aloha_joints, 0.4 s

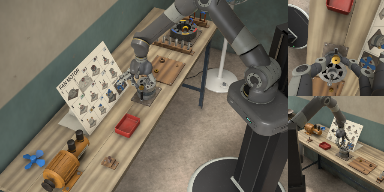R joints 70 46 22 97 -37 49 -6, 404 -464 112, 0 0 -100, 74 -67 0, 28, tips 0 -27 175, 30 122 160, 0 25 178, -30 121 161. Torso joints 829. Base. Camera 1038 910 1442, -31 -66 -68, -90 43 -1
[1.221, 0.803, 0.387, 1.689, -0.644, 0.848, -0.110, 0.19, 0.000, -0.027, 0.175, 0.030, 0.122, 0.160, 0.000, 0.025, 0.178, -0.030, 0.121, 0.161, 0.829, 0.000, 0.000, 0.000]

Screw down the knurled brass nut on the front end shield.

[1.322, 0.840, 0.530, 1.689, -0.812, 0.899, -0.706, 0.13, 0.000, -0.023, 0.175, 0.030, 0.125, 0.157, 0.000, 0.020, 0.178, -0.030, 0.125, 0.157, 0.828, 0.000, 0.000, 0.000]
